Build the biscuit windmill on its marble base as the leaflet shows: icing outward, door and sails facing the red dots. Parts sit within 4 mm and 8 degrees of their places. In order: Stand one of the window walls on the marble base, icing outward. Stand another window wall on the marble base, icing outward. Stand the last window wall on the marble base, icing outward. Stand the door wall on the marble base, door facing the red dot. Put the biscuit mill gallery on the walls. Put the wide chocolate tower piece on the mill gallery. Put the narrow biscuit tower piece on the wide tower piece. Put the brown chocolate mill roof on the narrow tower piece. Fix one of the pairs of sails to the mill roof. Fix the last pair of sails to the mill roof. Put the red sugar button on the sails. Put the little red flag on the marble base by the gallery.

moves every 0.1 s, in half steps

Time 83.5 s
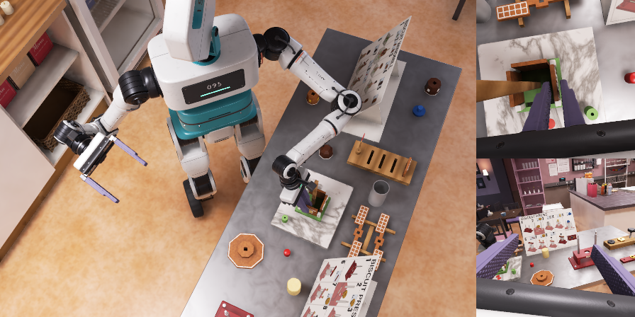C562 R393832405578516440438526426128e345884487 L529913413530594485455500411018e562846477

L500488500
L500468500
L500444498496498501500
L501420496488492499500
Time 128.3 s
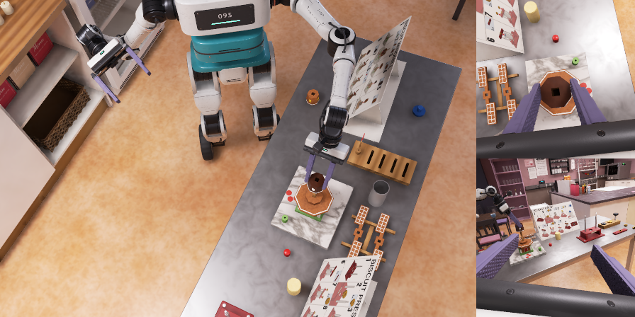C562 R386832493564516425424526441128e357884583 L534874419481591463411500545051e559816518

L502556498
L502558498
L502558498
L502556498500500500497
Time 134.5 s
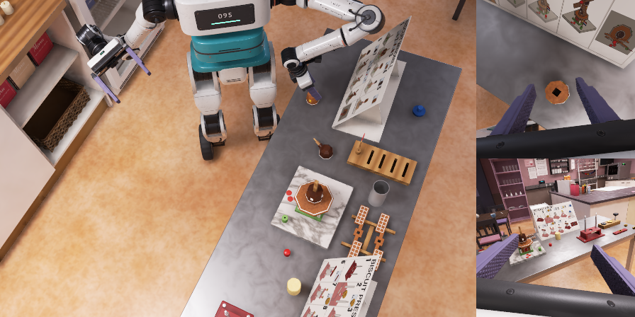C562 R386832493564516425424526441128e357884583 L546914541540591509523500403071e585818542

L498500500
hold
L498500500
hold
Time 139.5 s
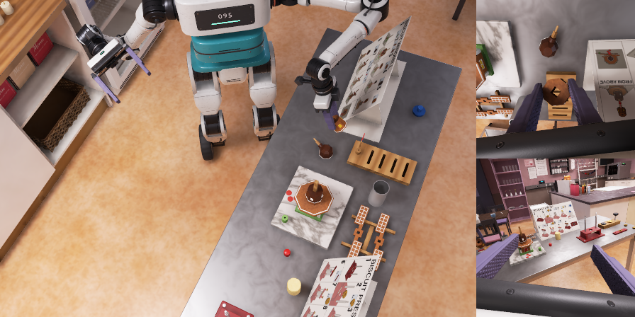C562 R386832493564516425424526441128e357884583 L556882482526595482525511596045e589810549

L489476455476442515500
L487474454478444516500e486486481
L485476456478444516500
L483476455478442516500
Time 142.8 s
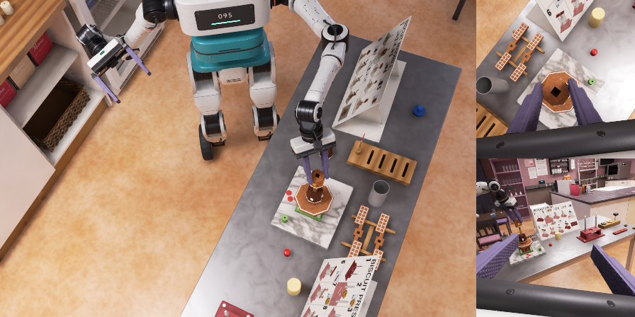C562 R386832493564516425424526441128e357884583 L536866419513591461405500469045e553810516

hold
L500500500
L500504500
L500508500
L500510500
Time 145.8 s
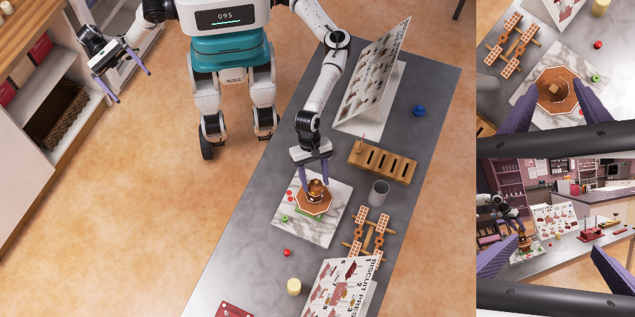C562 R386832493564516425424526441128e357884583 L535880421513591460405500469063e556817516

L492452535
L499468553502506500500
L512500578506510499500e564484545
L527530594508514500505e574498555
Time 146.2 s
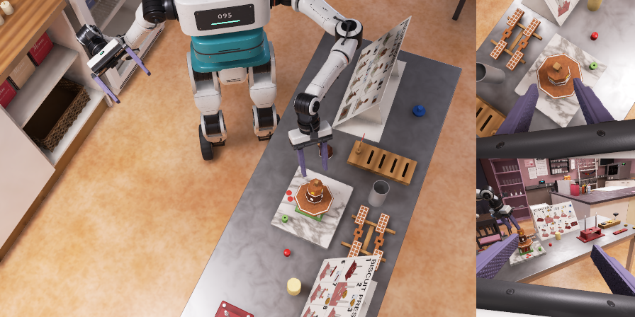C562 R386832493564516425424526441128e357884583 L535874433511591461404500473063e567812523

L534556596508518502500
L537568592508520502509
L539572593510520502500
L539572593510520502512
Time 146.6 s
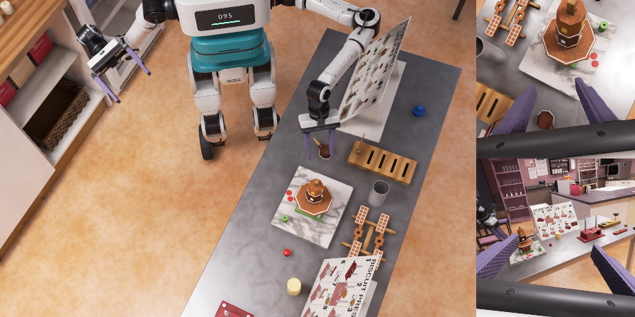C562 R386832493564516425424526441128e356884583 L543888454505593464401501487072e583817539

L538572590508520502500
L535574585506518501500
L530580576506516501500
L523578556506514501500
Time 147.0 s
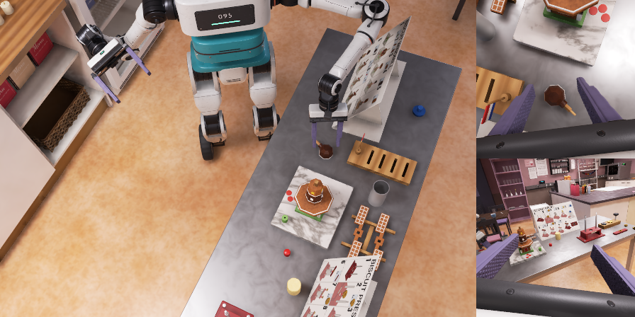C562 R386832493564516425424526441128e356884583 L550904473500595468400500502075e592823554

L512568529504510501500e505512513
L504546511
L500520502
hold
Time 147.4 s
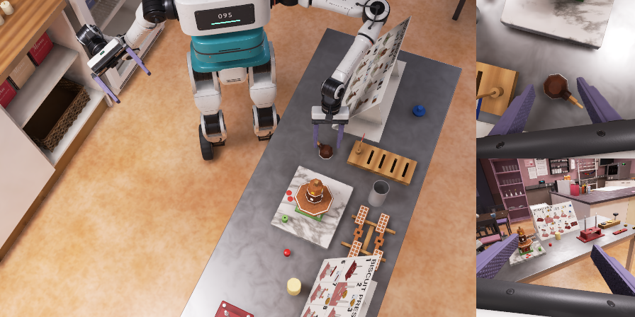C562 R386832493564516425424526441128e357884583 L552915477498595469400500506075e593825556

L500500500
hold
L502510498500500500497
L504528499500502500496
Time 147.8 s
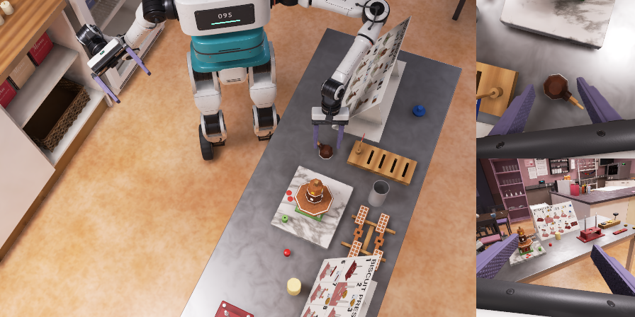C562 R386832493564516425424526441128e357884583 L552916476498595470400500506075e593826556

L504540499
L502540498
L500538500498500500497
L500536500
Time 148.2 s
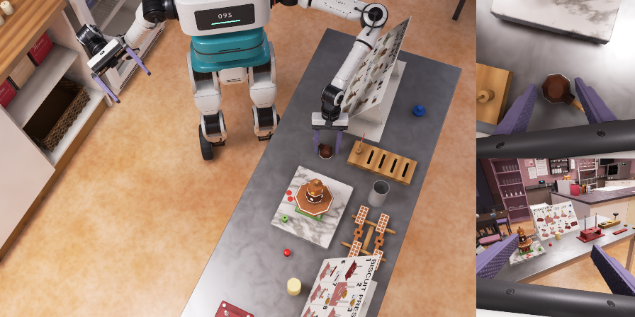C562 R386832493564516425424526441128e357884583 L552924476498595469400500507068e592829554

L500526500500500500497
hold
hold
L502500500500500500497
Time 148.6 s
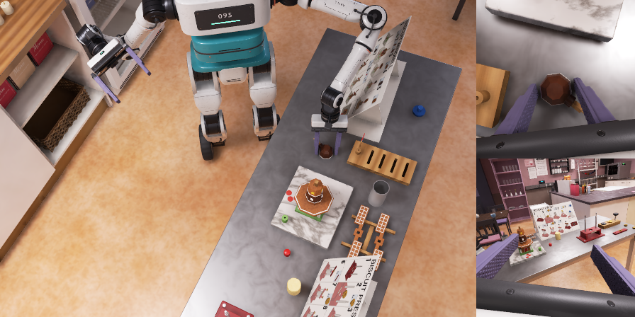C562 R386832493564516425424526441128e357884583 L552928476498595469400500507061e591830553

hold
L500500500500500500497
hold
L500500500500500498497
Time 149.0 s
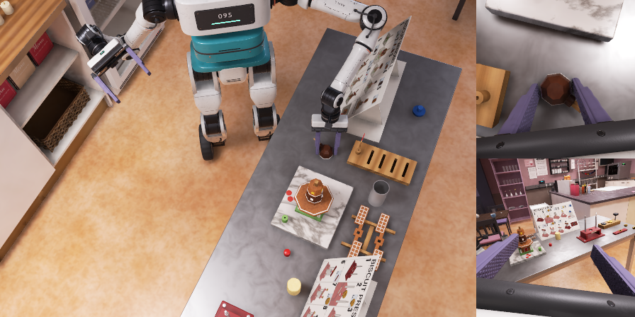C562 R386832493564516425424526441128e357884583 L552928476498595469400500507056e591830553

hold
L500500500500500500497
hold
L500500500500500500497
hold
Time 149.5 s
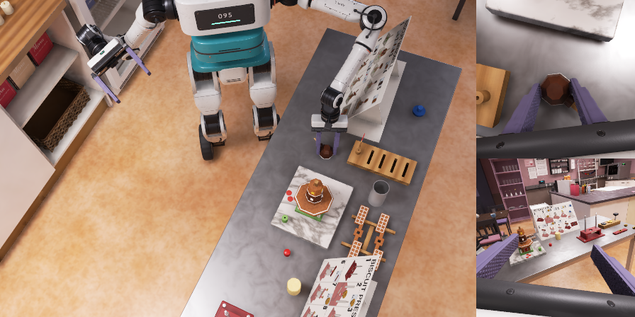C562 R386832493564516425424526441128e357884583 L552928476498595469400500507052e591830553

hold
hold
L498472500500498500500
L495444495500496500500
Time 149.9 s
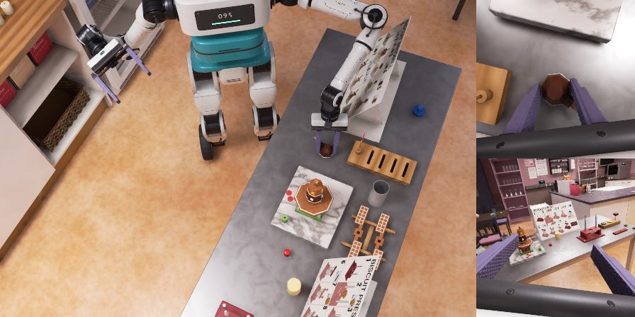C562 R387832493564516425424526441128e357884583 L552924476498595469400500506051e591830554

L488420481500492500500
L478410469500488500500e491466476
L467408454500486500500
L463412447502484500500
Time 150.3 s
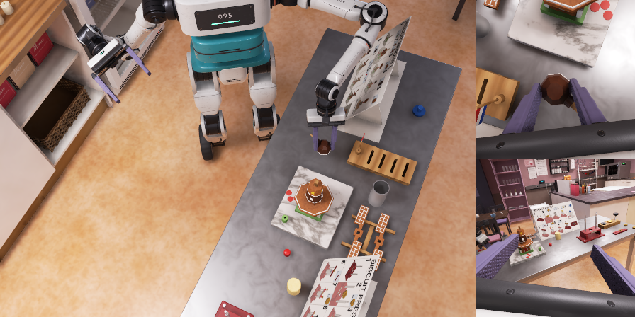C562 R386832493564516425424526441128e357884583 L547904468501595469400500497051e590823549

L459414444502484500500
L459414444500484500500
L461414444498482500500
L461414444498482500500
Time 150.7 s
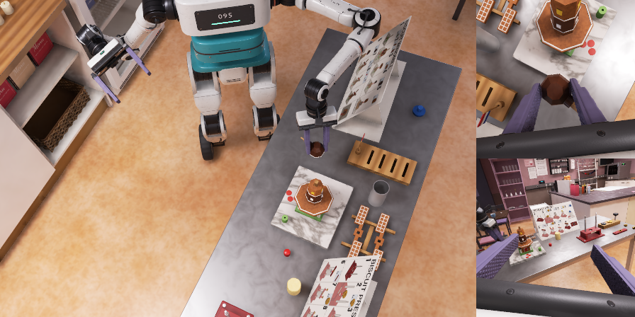C562 R386832493564516425424526441128e357884583 L538885456505595470401500483051e582817537

L461414444500484500500
L461416444500484500500
L467430435498486500500e437466451
L477450429498488498500e432472454
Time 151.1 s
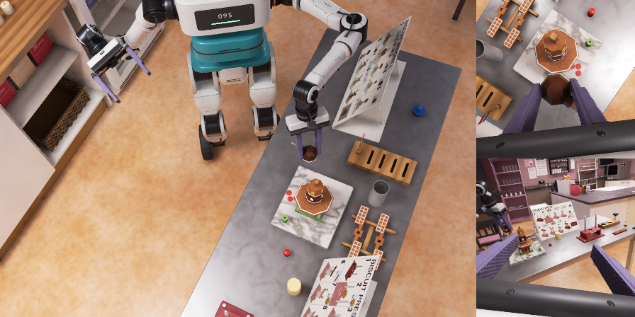C562 R386832493564516425424526441128e357884583 L530868442508595471404500472051e569809525

L493482437498492498500
L504510452498496500500
L508516471
L507508487
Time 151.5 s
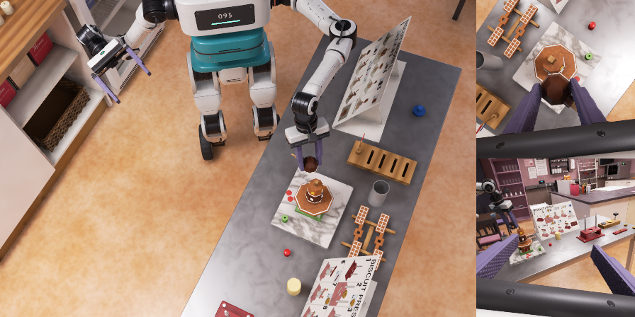C562 R387832493564516425424526441128e357884583 L531869433510595471405500469051e559809519

hold
hold
L500500500
hold
L501500496
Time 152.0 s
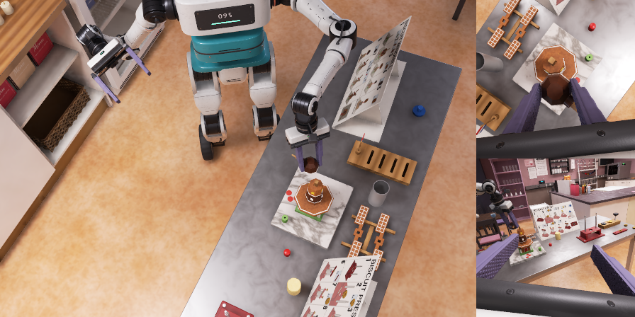C562 R386832493564516425424526441128e357884583 L531869433510595471405500469051e559809519

L507500477500498500500
L514500456
L518500447502498502500
L518500447
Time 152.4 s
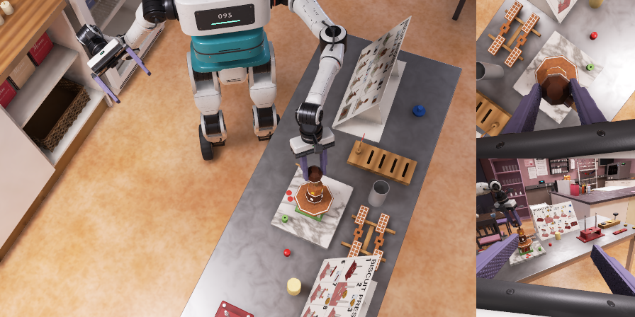C562 R386832493564516425424526441128e357884583 L534870423509596472405499468051e551811515

L512504464498498500500
L505510485
L503508495
hold
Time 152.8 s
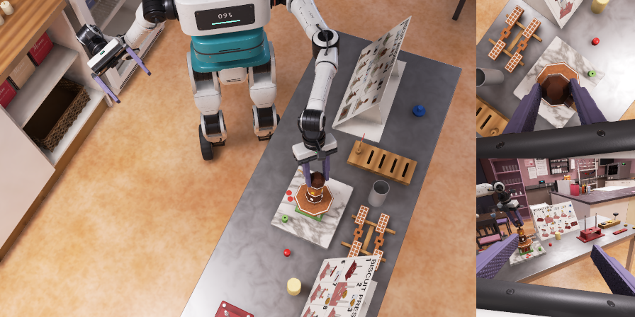C562 R387832493564516425424526441128e357884583 L536871420509595472406499467051e545812512

hold
hold
L500500500
L500504500
L500508500
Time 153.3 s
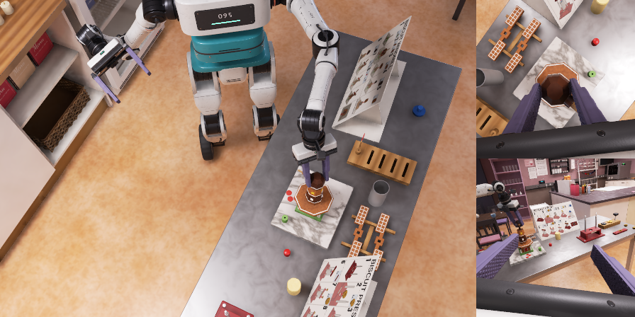C562 R386832493564516425424526441128e357884583 L535872420509595471406499467051e546812512

L500508500
L500508500
L500508500
L500512500
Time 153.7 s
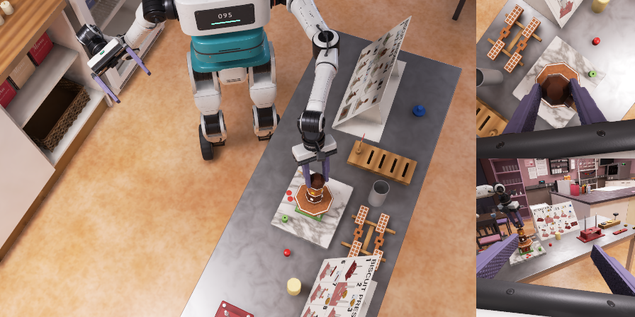C562 R386832494564516425424526441128e357884583 L536873420510595471406500467051e546813512

L498514500
L500498498
hold
hold
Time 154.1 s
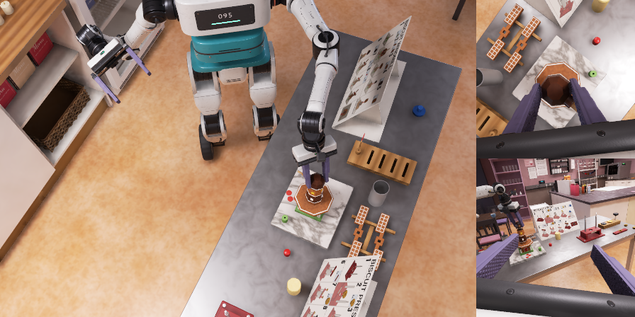C562 R387832493564516425424526441128e357884583 L536874420509595472406500467051e546813512

hold
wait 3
L500502498
L500504498
L500508498
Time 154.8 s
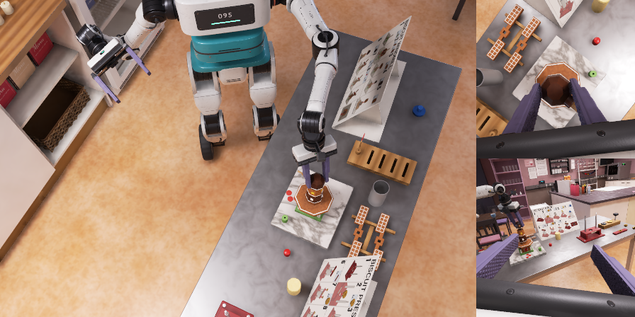C562 R386832494564516425424526441128e357884583 L536874420509595471406499467051e545813512

L500512498
L500512498
L500512498500500500500
L500512498
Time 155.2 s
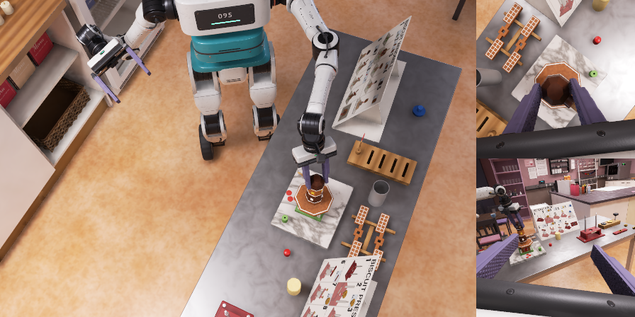C562 R386832494564516425424526441128e357884583 L536876420509595472406499467051e545815512

L500510498
L500506498
hold
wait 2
L500504498
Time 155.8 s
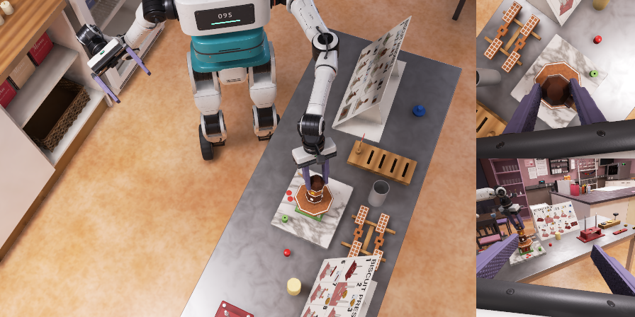C562 R386832494564516425424526441128e357884583 L536877420509595472406499467051e546815512

L500506498
hold
hold
L500502500500500500513
hold
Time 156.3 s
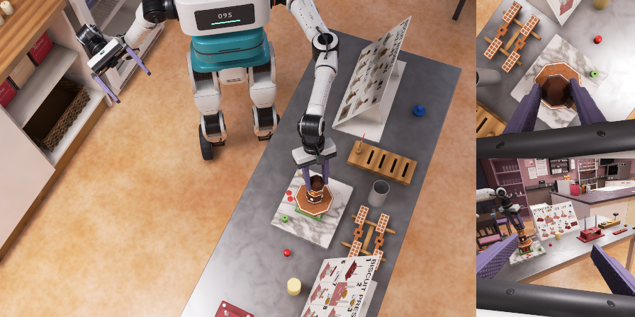C562 R386832493564516425424526441128e357884583 L536878420510595471406500467051e546815512

hold
hold
hold
L498488508
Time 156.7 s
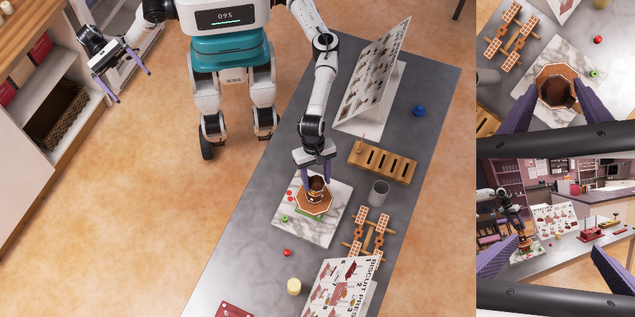C562 R386832493564516425424526441128e357884583 L536878420509595472406499467064e546815512

L494472519
L492456529
L491450533
L490440547
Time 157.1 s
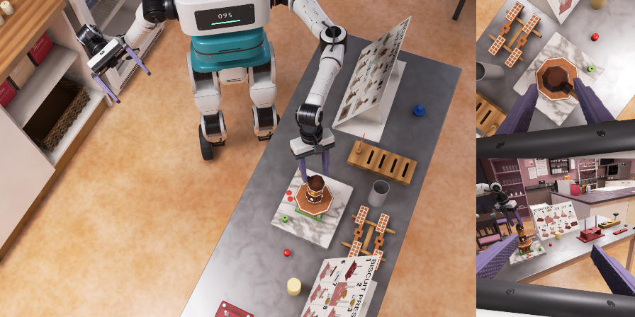C562 R386832493564516425424526441128e357884583 L534871424510595471406500467064e552811515

L490426563502500500500
L496416573
L499416578
L499420559
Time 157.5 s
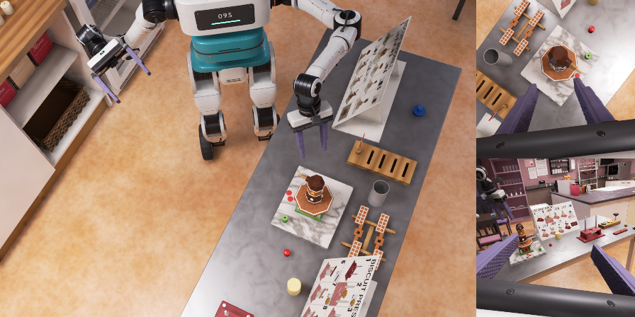C562 R386832493564516425424526441128e357884583 L533854438510595471406500467064e564802524

L500422529
L498446508
L498480502
L500498500
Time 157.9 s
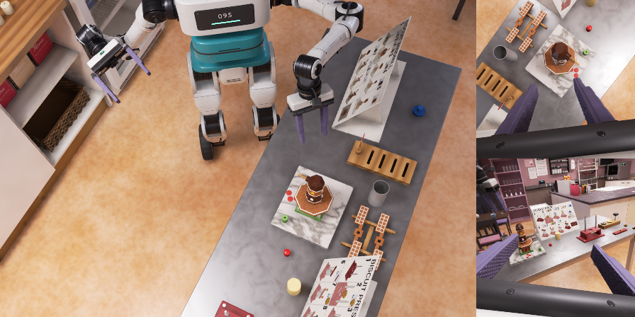C562 R386832493564516425424526441128e357884583 L532840444510595471406500467064e564797525

hold
L500500500
B502500496
B508500488
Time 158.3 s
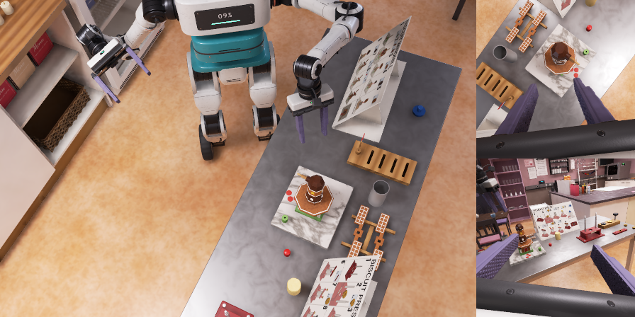C562 R386832494564516424424526441128e357884583 L532840444509595471405500467064e563797524

B516500477
R498502498 L499502496 B524499465
L497502495 B531499455
B536498447
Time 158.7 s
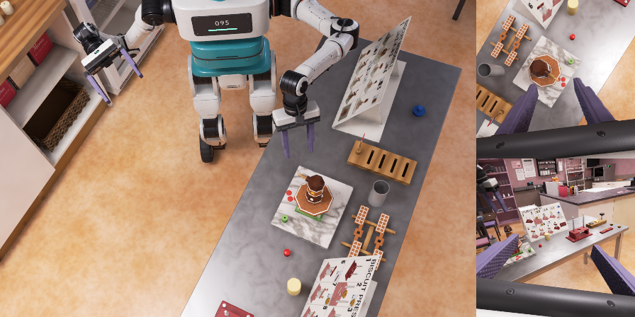C562 R377832492555516418418526449128e357884584 L517840427506595471403499477064e556797504

B541498439
R498500500 B545497433
B548497429
L496500499 B550496426
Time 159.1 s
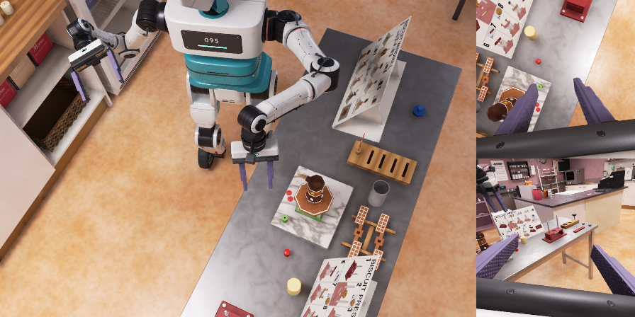C562 R359832491538516409409526467128e358884585 L482840399500595470400500497064e536797467

B551496424
L498500500 B550496424
B549497426
R500500502 B547497430
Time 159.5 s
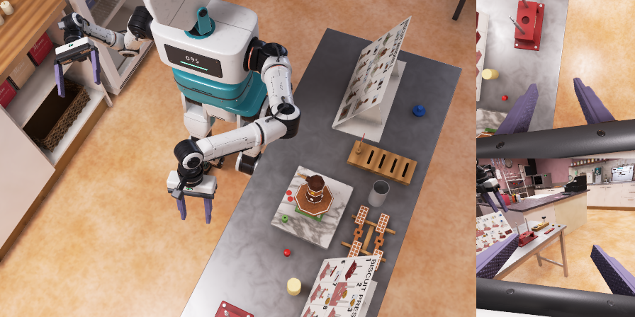C562 R337832495515516402404526489128e359884586 L436840377494596471402500521064e504797430

B543497435
B539498442
L502498502 B533499450
B527499459
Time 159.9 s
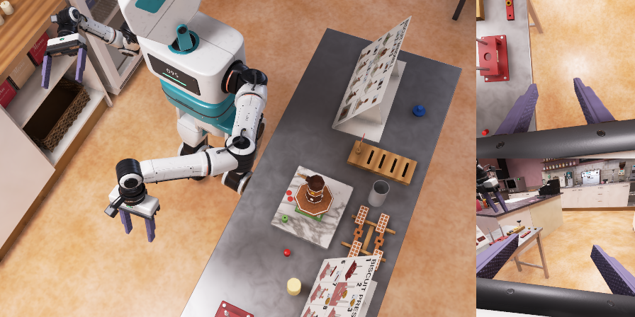C562 R322832501497516401404527507128e360884587 L397841367489596473408500538064e474797407

R502498498 L504498501 B520499469
B513500480
L504498501 B506500492
R504500499 B502500503
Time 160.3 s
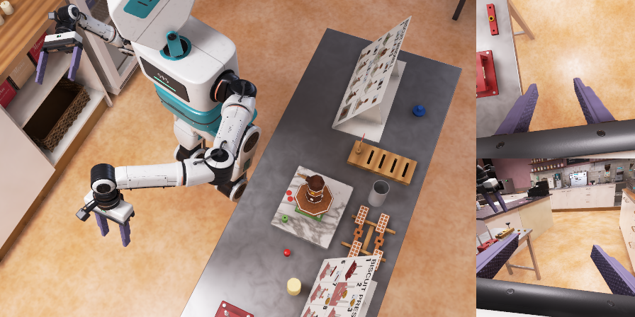C562 R316832504491516402404527513128e360884588 L383840365487595473410500544064e463797400

B502500513
R500500500 B503500522
R498500498 L501502496 B505500532
B507500542
